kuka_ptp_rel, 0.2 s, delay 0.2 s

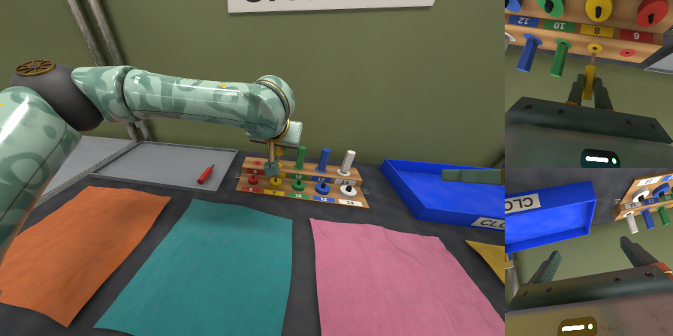R joints 137 73 -96 119 -116 59 -161, 645 -274 130, 74 34 -58, -37 93 8, 110. L joints 138 30 -101 106 87 -88 108, 695 102 102, 74 -1 -67, 1 100 0, 20. Torso joints 78. Base. Head 20 36. Camera 286 30 318, 76 28 -58, 34 -94 0

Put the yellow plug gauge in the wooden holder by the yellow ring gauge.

L: PTP_REL {A1 -0.46, A2 0.04, A3 -0.19, A4 0.23, A5 -0.66, A6 0.14, A7 0.34}
L: GRIP(0.0)
